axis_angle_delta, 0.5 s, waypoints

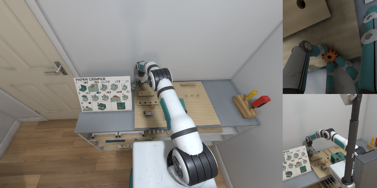R 767 148 31, 7 -2 -100, 97 24 7, 28, tips 0 -23 146, 100 -33 140, 12 18 145, -12 18 145, -96 -31 143. Base. Camera 18 185 905, 59 -3 -81, -5 -100 0

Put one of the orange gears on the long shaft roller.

position: -4.2 -2.9 6.7; rotation: 0.00 0.02 1.00 14.3; gripper: 1.3; thumb: 0.0 1.2 -0.6; index: -0.8 0.3 0.4; middle: -0.3 -0.9 -0.4; ring: 0.3 -1.0 -0.4; little: -0.3 -0.1 -0.3
base: 0.0 0.0 0.0
